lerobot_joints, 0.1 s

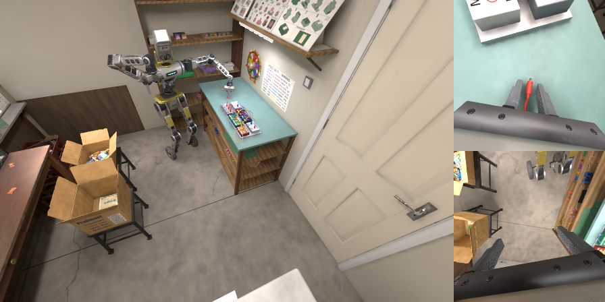R joints -15 135 39 98 -45 97 -147, 370 -283 1219, 0 0 -100, 0 100 0, 110. L joints 88 92 -122 80 -51 52 -88, 342 522 821, 26 -37 -89, -82 -57 0, 29. Torso joints 417. Base. Camera 1604 -788 1882, -47 49 -73, 70 71 2
{"right_j1.pos": -15.5, "right_j2.pos": 134.9, "right_j3.pos": 38.8, "right_j4.pos": 97.8, "right_j5.pos": -44.8, "right_j6.pos": 97.2, "right_j7.pos": -147.4, "right_grip.pos": 100, "left_j1.pos": 88.4, "left_j2.pos": 92.1, "left_j3.pos": -121.7, "left_j4.pos": 80.0, "left_j5.pos": -50.7, "left_j6.pos": 51.6, "left_j7.pos": -88.5, "left_grip.pos": 26, "t1.pos": 417.2, "forward.pos": 0.0, "left.pos": 0.0, "turn_left.pos": 0.0}

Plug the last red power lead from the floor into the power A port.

{"right_j1.pos": -15.5, "right_j2.pos": 134.9, "right_j3.pos": 38.8, "right_j4.pos": 97.8, "right_j5.pos": -44.8, "right_j6.pos": 97.2, "right_j7.pos": -147.4, "right_grip.pos": 100, "left_j1.pos": 88.4, "left_j2.pos": 92.1, "left_j3.pos": -121.8, "left_j4.pos": 79.8, "left_j5.pos": -50.2, "left_j6.pos": 51.6, "left_j7.pos": -88.9, "left_grip.pos": 26, "t1.pos": 417.2, "forward.pos": 0.2, "left.pos": 0.0, "turn_left.pos": 0.0}
